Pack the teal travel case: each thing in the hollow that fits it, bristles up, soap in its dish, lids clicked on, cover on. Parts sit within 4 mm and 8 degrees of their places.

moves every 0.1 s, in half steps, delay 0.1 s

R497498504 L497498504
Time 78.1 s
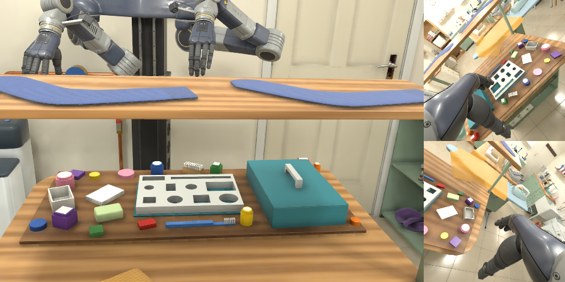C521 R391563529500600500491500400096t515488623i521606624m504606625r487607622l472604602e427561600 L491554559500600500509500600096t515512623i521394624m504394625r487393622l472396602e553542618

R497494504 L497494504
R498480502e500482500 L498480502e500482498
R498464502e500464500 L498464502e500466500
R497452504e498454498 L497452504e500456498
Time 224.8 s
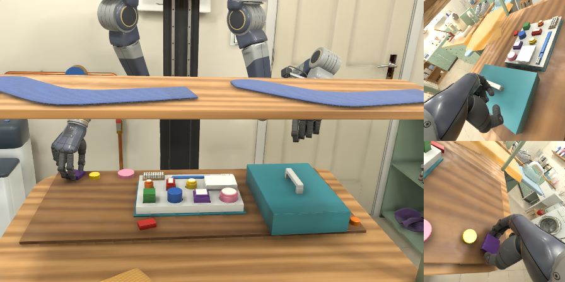C521 R406626519500600500475499403036t515519624i524569625m506569625r490540565l479539558e440590615 L565594516500600500547500588011t518472607i517434608m506456574r490460566l479461560e552590590

R504462501t501519496i499490498m499491498r500500497l501500497
R519448493500498500500t501518496
R537444486500496498500t501517497i499491498r500500497
R559448476500494498500t501516497m500492497r500501497l500500498
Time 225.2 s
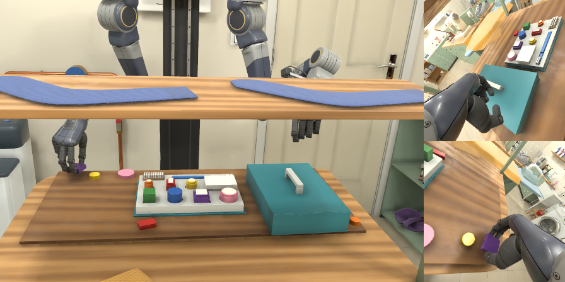C521 R408619519500600500476500403035t515519624i524569625m506569625r490540561l479539555e439591614 L565594516500600500547500588011t518472607i517434608m506456574r490460566l479461560e552590590

R581460470500490500500t501514498i499493499m500493498
R591474465500488500500t501513498m500494498r500501497l500501498
R594484464500490500500t501512498i499494499
R596492462500490500500t501511498m500495498r500501498
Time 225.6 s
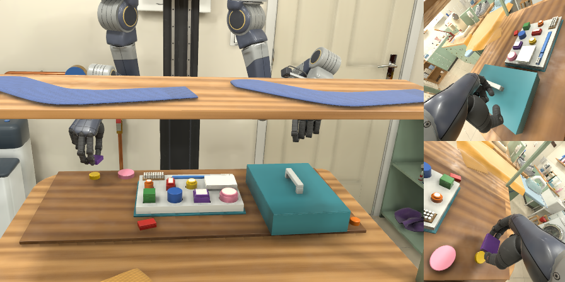C521 R427610511500600500483500401035t515519624i524569626m506569625r490541558l479539552e428594605 L565594516500600500547500588011t518472607i517434608m506456574r490460566l479461560e552590590

R596498462500488500500t501510499i499495499l500501499
R596500462500488498500m500496499r499501499
R596498462500488498500r499501499
R596498464500488498500i500495499r499502499l500501500
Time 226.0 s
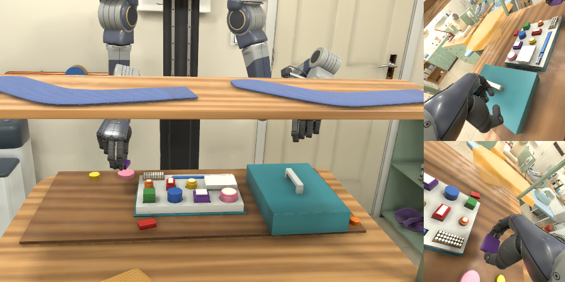C521 R446609503500600500490500400036t515518625i523569626m506569625r490541557l479541551e422595593 L565594516500600500547500588011t518472607i517434608m506456574r490460566l479461560e552590590

R596498464500490500500t500509499
R596498462498490500500e495478404
R596498462498488498500t500508499i500496499
R596500464500488498500m500496499r500500501
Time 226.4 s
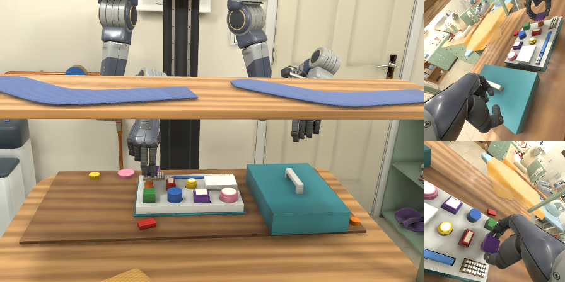C521 R467609494499600500499500400036t515518625i524569626m506569625r490543556l478541551e419592572 L565594516500600500547500588011t518472607i517434608m506456574r490460566l479461560e552590590

R596502464500488498500t501508499
R589502465498490498500m500497499l500500501
R579504469498490498500
R561510476498492498500
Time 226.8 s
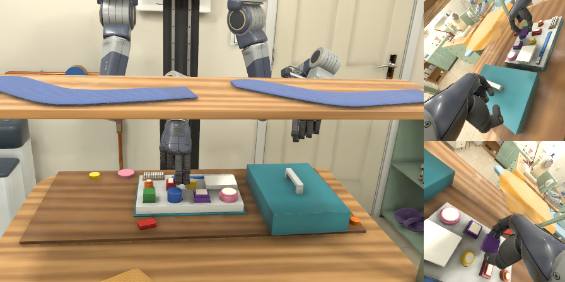C521 R488610486499600500507501400036t515518625i524569626m507570625r490543557l478542551e425584555 L565594516500600500547500588011t518472607i517434608m506456574r490460566l479461560e552590590

R544512483498494498500
R522508492
hold
hold
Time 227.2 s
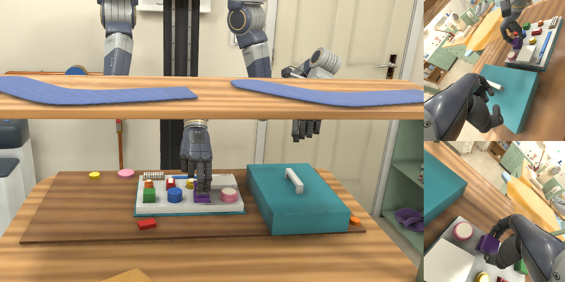C521 R499612482500600500512500401036t515518625i524569626m507570625r490543557l478542552e431581550 L566594516500600500547500588011t518472607i517434608m506456574r490460566l479461560e552590590

hold
hold
hold
R496498501
hold
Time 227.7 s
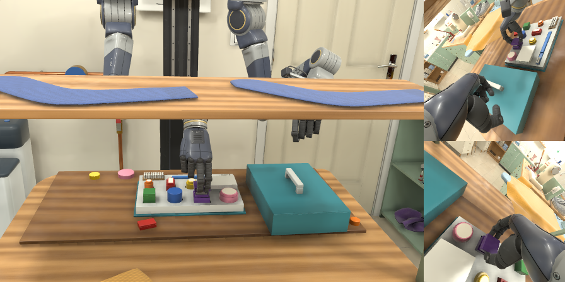C521 R499612482500600500512500401036t515518625i524569626m507570625r490543557l478542552e431581550 L566594516500600500547500588011t518472607i517434608m506456574r490460566l479461560e552590590

hold
hold
R500506498500504502500t502515497i499493498m500494498r500499500
R501512496499508504500t503522495i498489497m499490497
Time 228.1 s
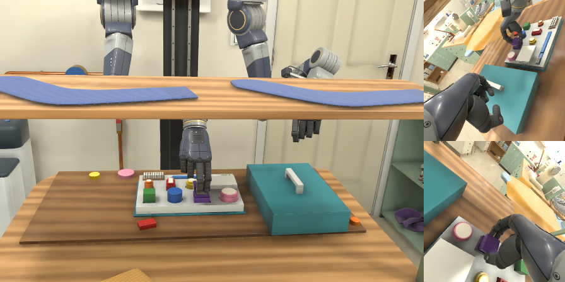C521 R499612481500600500511500401036t515518625i524569626m507570625r490543557l478542552e431581550 L565594516500600500547500588011t518472607i517434608m506456574r490460566l479461560e552590590

R500514498t503524494m499489496r500500499
R498516500t502525494i498487497m499488496l501500499
R498516502
R495518503
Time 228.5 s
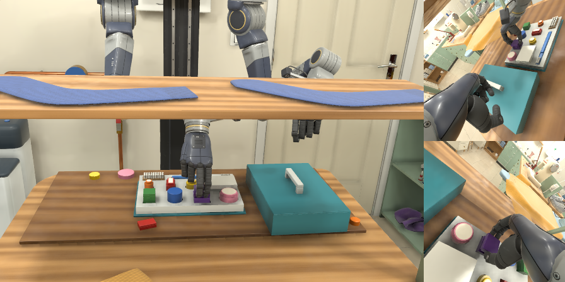C521 R499615480499600500508500400034t516520624i523569625m506569625r490543557l478542551e432580550 L566594516500600500547500588011t518472607i517434608m506456574r490460566l479461560e552590590

R495526503t502523494
R495530503
R498520502
Rt502526494
